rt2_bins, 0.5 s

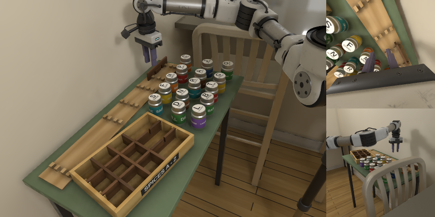R 814 -132 135, -1 0 -100, 95 -31 -1, 32. Base. Camera 297 578 585, 44 -65 -62, -86 -51 -7

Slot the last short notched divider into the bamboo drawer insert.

0 159 64 126 129 129 189 181 128 128 128
